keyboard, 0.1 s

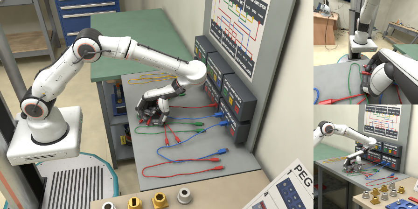R -53 773 849, -23 92 -32, -90 -8 44, 5, tips 24 48 154, 25 86 156, 9 62 105, -14 57 94, -30 56 85. Base. Camera 775, -2 62 78, 100 3 0

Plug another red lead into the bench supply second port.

> d4 f2 s2 x1
